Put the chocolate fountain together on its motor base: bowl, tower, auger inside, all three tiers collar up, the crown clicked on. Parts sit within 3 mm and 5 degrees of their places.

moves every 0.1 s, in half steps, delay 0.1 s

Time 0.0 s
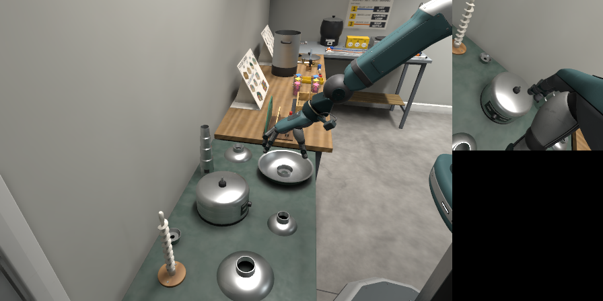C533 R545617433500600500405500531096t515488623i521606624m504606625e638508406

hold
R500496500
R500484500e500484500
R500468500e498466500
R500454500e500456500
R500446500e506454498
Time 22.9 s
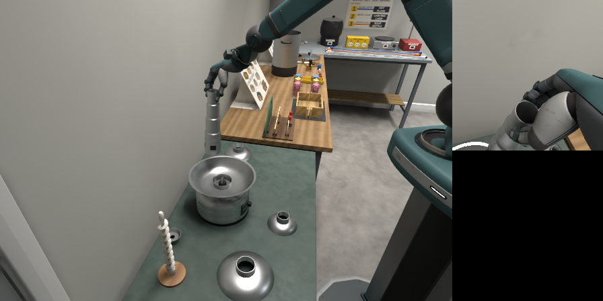C533 R491588471471594482444499583029t515525624i524569625m506569625e588493421

R525532414500488500500
R520534430500490500500
R512528455498494498500
R506522473498496498500
R501512488
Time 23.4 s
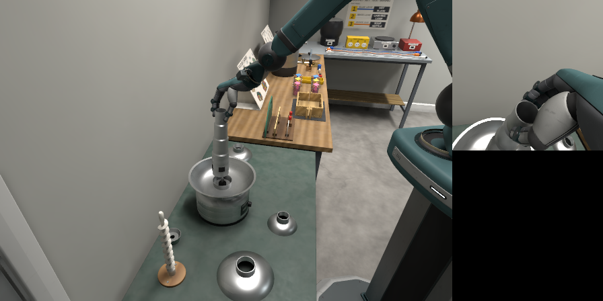C533 R497597453473594479437500578029t515525624i524569625m506569625e590489415

Rt501527491
R500498498
hold
hold
hold
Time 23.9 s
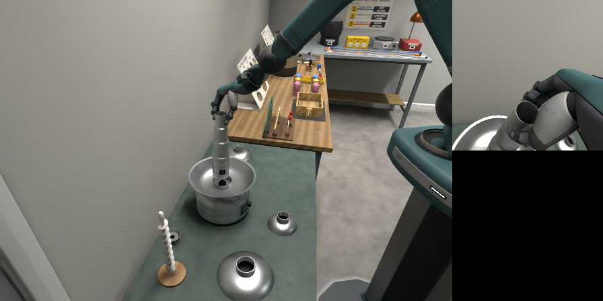C533 R497598452474594479437500578029t515525624i524568625m506569625e590490414

R504500504
R509504507500502500500
R509508507
R506512503
R504518502
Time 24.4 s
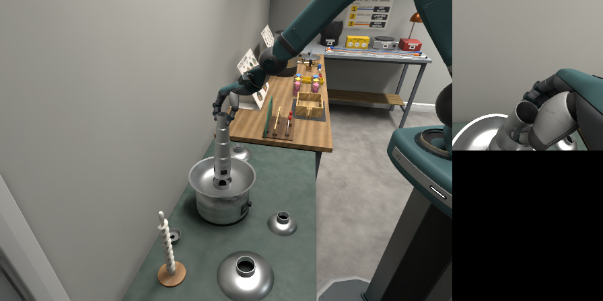C533 R499600453474594479438500578029t514525624i524568625m506569625e589490415

R502522500
R500524500
R500524500
R498518498502498500500
R496512496502496498500
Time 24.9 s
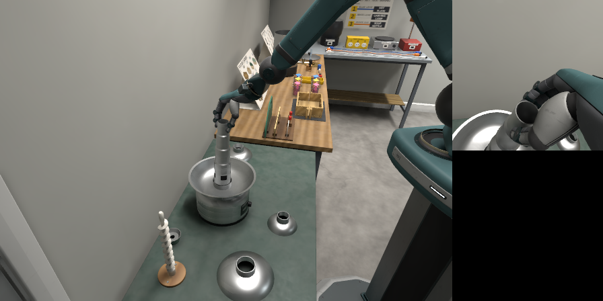C533 R499606453474594479438500578029t514525624i524568625m506569625e586492417

R496510494502494498500
R496508494504494498500
R496508494504494498500
R496506496502496498500
R498504498
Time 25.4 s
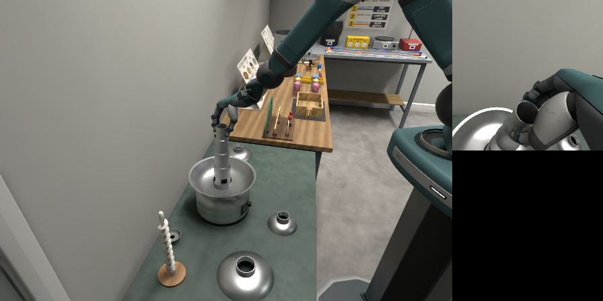C533 R497609452477595480434500575029t514525624i524568625m506569625e584494417

hold
R500498498
hold
R500500500t502521494i499490497m500489495
Rt501507499i500496500m500496499
R502498500t500499500i500501500m500501500
Rt500497500i500503500m500503500
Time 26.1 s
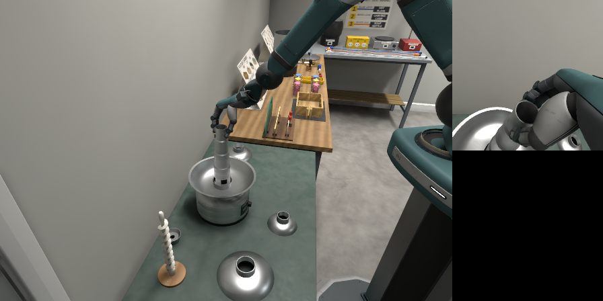C533 R497609452477595480433500575031t515524624i524569626m506570625e583495417

R500498500t500496500i499505500m500505500
R500492500t500490500i499511500m500510500
R500484500t500492500i500509500
R500472500t500495500i500504500m500504500
R500462500
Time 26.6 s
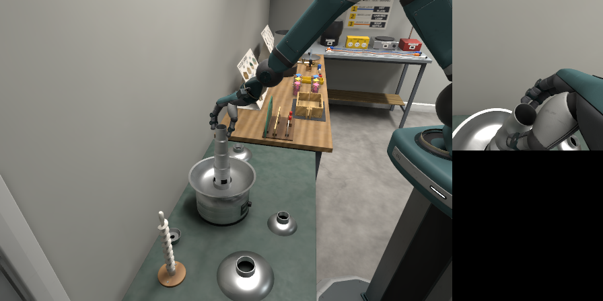C533 R497607452477595480433500575050t515515624i524580626m506580626e584494417

R498458494500498500500
R493464485500496500500t501507500i500495500m500495500
R479478464500490498500i500495500m500495500
R467492441502484496500i500495500m500495500
R453504422504476496500t500505499m500497499
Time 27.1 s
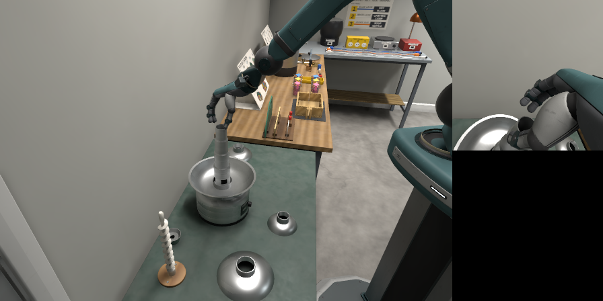C533 R494599447479596479430500571041t515520624i524575626m506575626e588490413

R448512410507470493500t501517496i499492498m500492497
R448518406509466493500t500505499i500496499m500497499
R448520406511464493500t501512498i499492499m500493499
R450522410511464493500t499491502i501503501m500503502
R453522414512466495500
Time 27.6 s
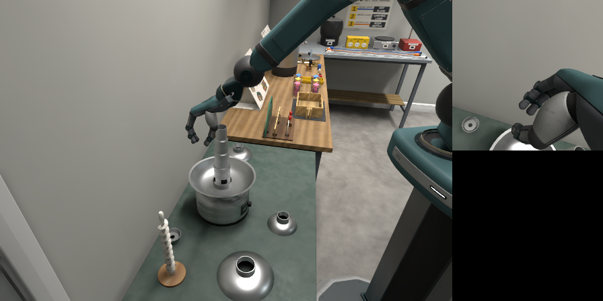C533 R482603424491598483412500547021t516532622i523567624m506568624e580494407

R455522413512466497500i501505501
R455524413512466497500
R454528411512466497500
R452530410512466499500
R454532409512468503500
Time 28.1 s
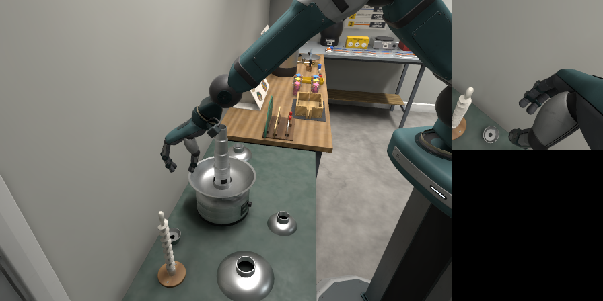C533 R470610402499600493401500517035t515522624i524572626m506572625e570502399

R457532413510472505500
R464530427507478507500
R471528444505484508500
R483524461502490506500
R490520477
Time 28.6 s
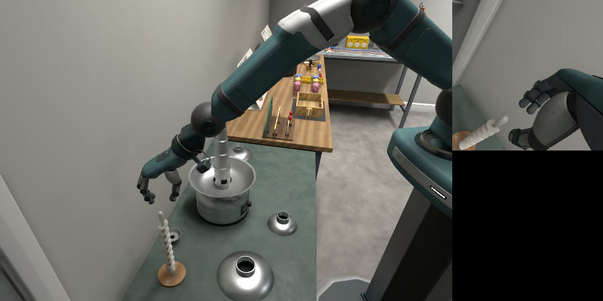C533 R460618382495600500400495495035t515522624i524572626m506572625e561513391

R495510488
R500504496
hold
hold
R500512500t500505500i500495500m500495500
R500526502
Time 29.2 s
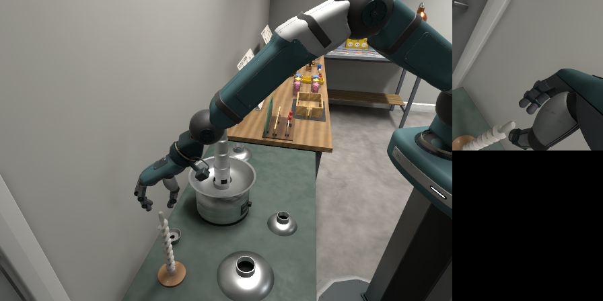C533 R459620381494600500400494495035t515522624i524572626m506572625e560514390

R500536502t500502500i500499500m500499500
R500538500t501506499i499497499m500498499
R500532500t500499500i500499500m500499500
R500522500500500502500t501505499i500496499m500496499
R500510500t501508498i500495499m500495499
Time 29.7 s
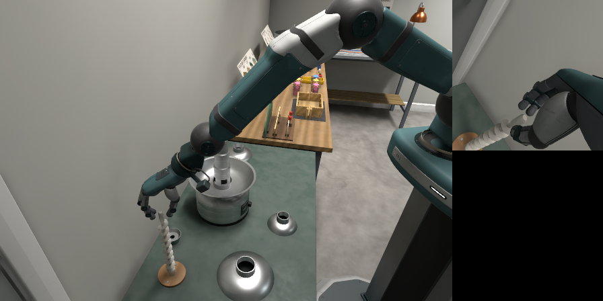C533 R459628381494600500400494495025t515528624i524567625m506568625e557519390

Rt501513497i499493499m500493498
R500500500t499497501i500502501m500501501
Rt499498502i500498501m500497501
Rt499497502i500498501
Rt500502501i500495500m500496500
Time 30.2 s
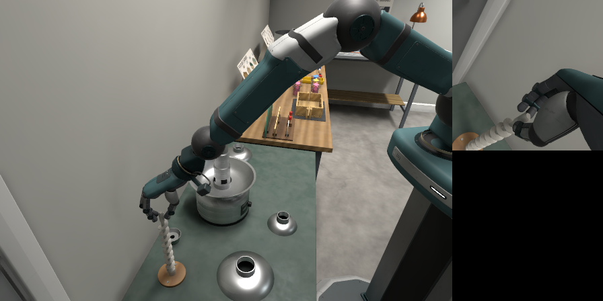C533 R459630381494600500400494495017t515532624i524564625m506564625e557520390

Rt500504500i500495500m500495500
Rt500505500i500494500m500495500
Rt500505500i500495500m500495500
Rt500501500i500494500m500499500
Rt500503499i500498499m500499499
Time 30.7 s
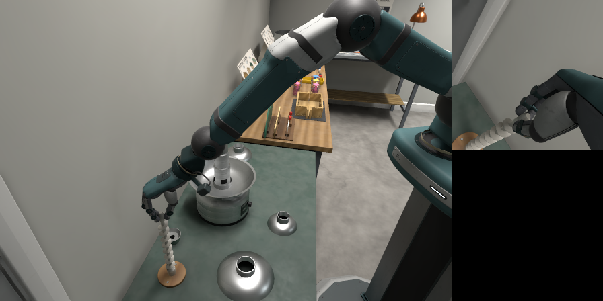C533 R459629381494600500400494495007t515535625i524556626m506557626e557520390

Rt501509497i499496498m500496498
Rt501514495i499496497m500494497
Rt501510497m500495498
Rt501510497m499494498
hold
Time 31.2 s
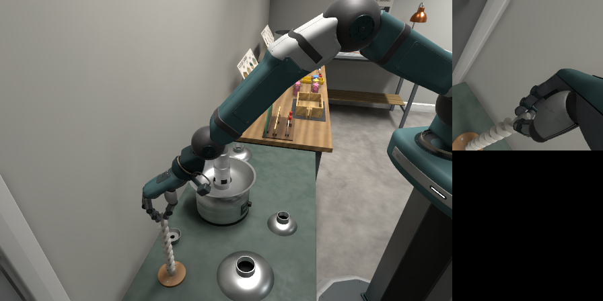C533 R459630381494600500400494495004t515537624i524555625m507557625e557520390

hold
R500484500t501511497i499495499
R500466500500500498500
R500452500m500494497
R500446502500500498500t501512496
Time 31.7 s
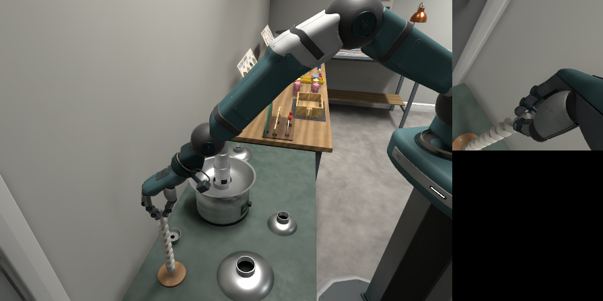C533 R459626381494600500400494495004t516537624i524554625m506556625e558518390

R502430506500502496500t501513495i498494497m500493496
R507416511499502494500t501514495
R512404521499504494500i498494498
R517400531500504496500
R521400538500506496500
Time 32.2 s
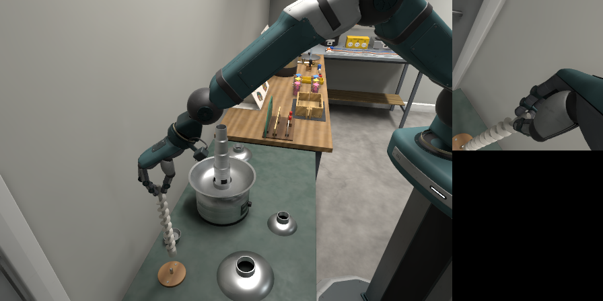C533 R461607384497600500400497497003t516537624i524554625m506556625e565507391

R524404546500508496500
R527408554500508496500
R531412558500510498500
R533418563500510498500
R536420565500512498500
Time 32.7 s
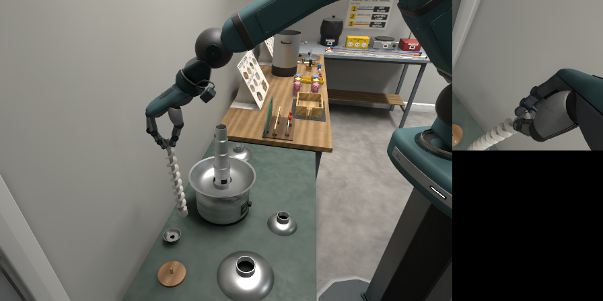C533 R467581396500600500400500504003t516537624i524554625m506556625e578495396

R536422569500512498500
R538424573500512500500
R540428575500514500500
R541430577500514498500
R541434579500514498500
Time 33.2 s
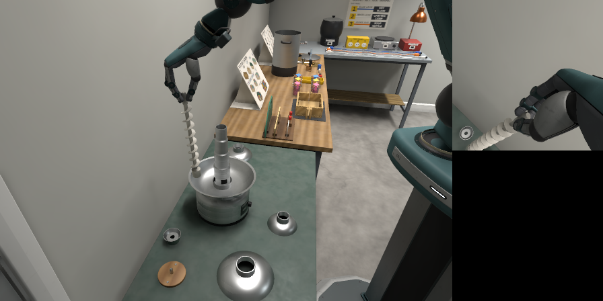C533 R477561414500600500401500516003t516537624i524554625m506556625e591486400

R541436581500516500500
R543438583500516502500
R545442585502516502500
R545450585502516502500
R545460581502516504500
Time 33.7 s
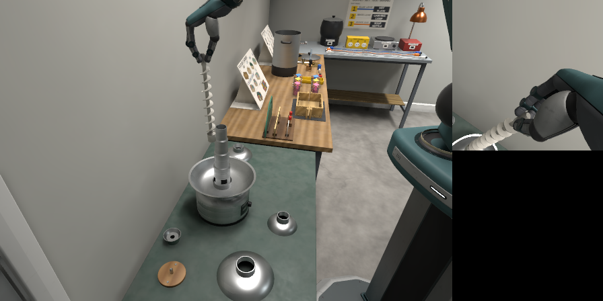C533 R488544435499600500405499530003t516537624i524554625m506556625e601482403

R538478569502514506500
R531496556502512506500
R519512537502508504500
R510522519
R505516510
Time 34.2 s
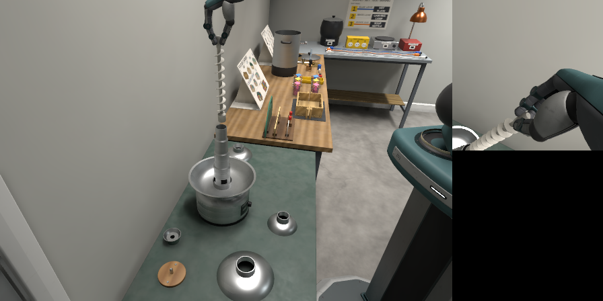C533 R496540451495600502409494541003t516537624i524554625m506556625e607480404

R502506504t500513495
hold
hold
R494504495
R489508491500498502500
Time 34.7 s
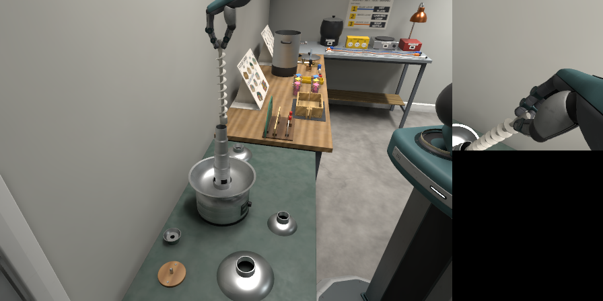C533 R497542452495600503409494542003t515537624i524554625m506556625e607480405

R491508493
R498508496
R500508498
R500508500
R500506500
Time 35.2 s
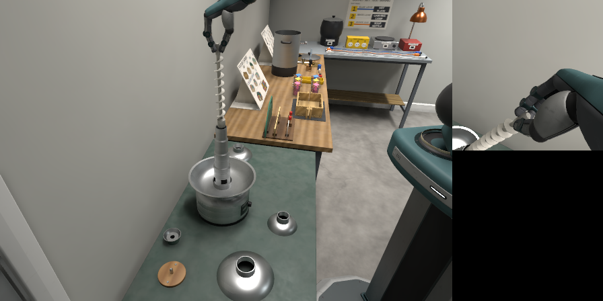C533 R496544450494600503409493541003t515537624i524554625m506556625e606480405

R500506500
R502508500
R502508500
R500504500
hold
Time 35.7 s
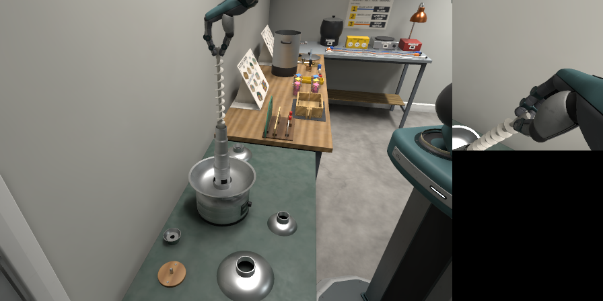C533 R496546450494600503409493541003t515537624i524554625m506556625e606481405

hold
hold
R500510500
R502526502
R502544504498502500500
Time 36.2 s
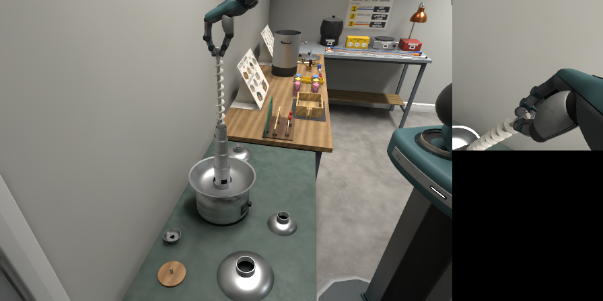C533 R496547450494600503409493541003t515537624i524554625m506556625e606481405

R504558504
R504574504498504502500
R504584506498504502500
R504588506498504502500
R504588504
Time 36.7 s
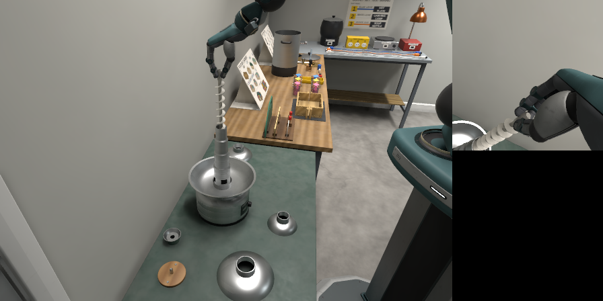C533 R497564451493600502410493543003t515537624i524554625m506556625e603482407

R502586502
R502586500
R500580500
R500568500
R500552500
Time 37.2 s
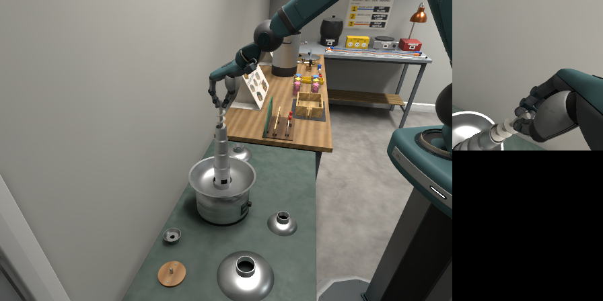C533 R497587452493600501411493544003t515537624i524554625m506556625e594486411

R500538500
R502528500
R502524500
R500522500
R500520500
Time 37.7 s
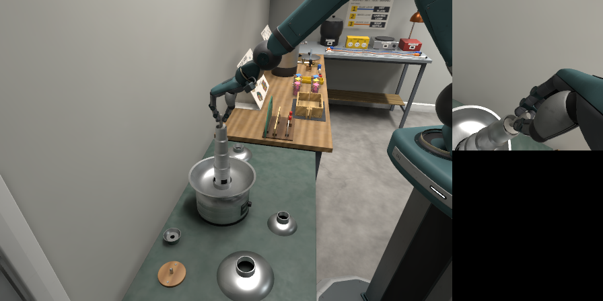C533 R497598452493600501411493544003t515537624i524554625m506556625e589490413

R500512500
hold
hold
hold
Rt500507498i499497499m500497499
Rt500499500i500499500m500499500
